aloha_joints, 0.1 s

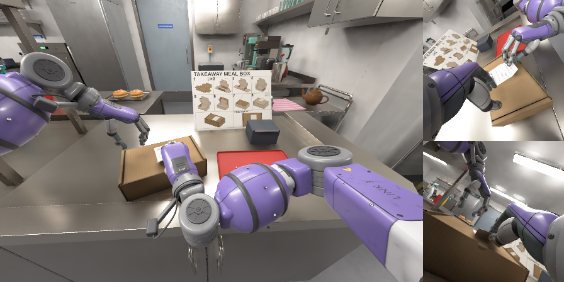R joints 102 29 -97 129 -26 -91 92, 530 20 996, 82 14 -56, 55 10 83, 0, tips 14 41 124, 20 51 125, 4 54 125, -12 47 120. L joints 111 36 -57 75 98 -86 -38, 590 125 1025, 0 0 -100, -24 97 0, 34, tips 14 -22 125, 21 -72 125, 4 -72 125, -13 -72 121. Torso joints 376. Base. Head -14 34. Camera 188 -22 1273, 80 -20 -56, -25 -97 0
[1.935, 0.621, -0.992, 1.312, 1.712, -1.493, -0.664, 0.36, 0.014, -0.022, 0.125, 0.021, -0.072, 0.125, 0.004, -0.072, 0.125, -0.013, -0.072, 0.121, 1.772, 0.513, -1.699, 2.252, -0.456, -1.593, 1.609, 0.00, 0.014, 0.041, 0.124, 0.020, 0.051, 0.125, 0.004, 0.054, 0.125, -0.012, 0.047, 0.120, 0.376, 0.000, 0.000, 0.000, -0.249, 0.599]

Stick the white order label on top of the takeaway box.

[1.927, 0.562, -1.006, 1.301, 1.681, -1.464, -0.640, 0.36, 0.015, -0.022, 0.125, 0.021, -0.072, 0.126, 0.004, -0.072, 0.126, -0.013, -0.072, 0.121, 1.772, 0.515, -1.698, 2.252, -0.456, -1.591, 1.611, 0.00, 0.018, 0.056, 0.118, 0.020, 0.037, 0.120, 0.004, 0.051, 0.124, -0.012, 0.047, 0.120, 0.375, 0.000, 0.000, 0.000, -0.248, 0.599]
